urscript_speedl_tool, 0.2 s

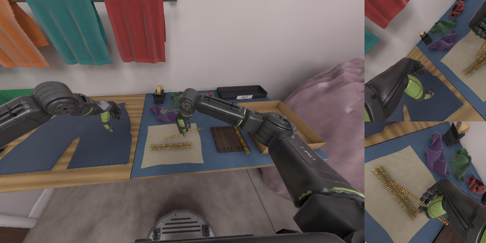R 3 492 396, 14 93 -33, -37 36 86, 12, tips 15 27 125, 21 54 126, 4 53 126, -12 51 122, -28 49 109. L -280 374 350, 0 100 -1, -13 -1 -99, 52, tips 15 -13 124, 21 -80 125, 4 -80 125, -12 -81 122, -27 -83 109. Base. Head -3 46. Camera 1343, 0 72 69, 100 0 0

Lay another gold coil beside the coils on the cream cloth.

speedl(in_tool([0.117, 0.050, 0.019, 0.27, 0.26, 0.51]), a=5) # right
rq_move(255) # right
set_thumb([0.000, 0.000, 0.000]) # right
set_index([0.000, 0.000, 0.000]) # right
set_middle([0.000, 0.000, 0.000]) # right
set_ring([0.000, 0.000, 0.000]) # right
set_little([0.000, 0.000, 0.000]) # right
speedl(in_tool([0.000, 0.000, 0.000, 0.00, 0.00, 0.00]), a=5) # left
rq_move(117) # left
set_thumb([0.000, 0.000, 0.000]) # left
set_index([0.000, 0.000, 0.000]) # left
set_middle([0.000, 0.000, 0.000]) # left
set_ring([0.000, 0.000, 0.000]) # left
set_little([0.000, 0.000, 0.000]) # left
set_base([0.000, 0.000, 0.00])
set_head([0.00, 0.00])
